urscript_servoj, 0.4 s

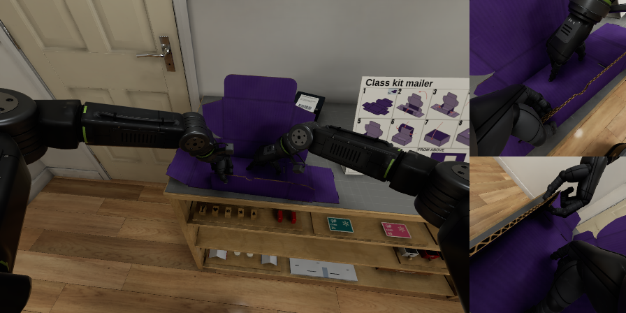R joints 76 28 -92 77 99 -46 -46, 572 -38 10, 14 -3 -99, 10 99 -2, 61, tips 13 -10 102, 13 91 103, 5 36 62, -8 33 56, -18 32 50. L joints 98 37 -114 105 83 -49 67, 490 72 52, -38 -21 -90, -92 19 34, 7, tips 13 -33 101, 19 -53 103, 5 -51 102, -8 -34 52, -18 -34 47. Torso joints 676. Base. Head 6 46. Camera 130 11 527, 69 7 -72, 11 -99 0
servoj([1.3349, 0.4974, -1.6093, 1.3495, 1.7350, -0.8051, -0.8098]) # right
rq_move(63) # right
set_thumb([0.013, -0.010, 0.102]) # right
set_index([0.013, 0.091, 0.103]) # right
set_middle([0.005, 0.036, 0.062]) # right
set_ring([-0.008, 0.033, 0.056]) # right
set_little([-0.018, 0.032, 0.050]) # right
servoj([1.7130, 0.6498, -1.9931, 1.8249, 1.4459, -0.8568, 1.1631]) # left
rq_move(234) # left
set_thumb([0.013, -0.033, 0.101]) # left
set_index([0.019, -0.053, 0.103]) # left
set_middle([0.005, -0.051, 0.102]) # left
set_ring([-0.008, -0.034, 0.052]) # left
set_little([-0.018, -0.034, 0.047]) # left
set_torso([0.676])
set_base([0.000, 0.000, 0.0000])
set_head([0.1053, 0.8032])

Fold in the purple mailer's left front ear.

servoj([1.3032, 0.4959, -1.6004, 1.3278, 1.7546, -0.7918, -0.8558]) # right
rq_move(110) # right
set_thumb([0.016, -0.006, 0.103]) # right
set_index([0.016, 0.092, 0.102]) # right
servoj([1.7061, 0.6316, -1.9908, 1.8104, 1.4627, -0.8636, 1.1609]) # left
rq_move(255) # left
set_thumb([0.013, -0.036, 0.100]) # left
set_index([0.020, -0.050, 0.103]) # left
set_middle([0.005, -0.050, 0.103]) # left
set_ring([-0.009, -0.034, 0.049]) # left
set_little([-0.018, -0.034, 0.044]) # left
set_torso([0.675])
set_base([0.000, 0.000, -0.0002])
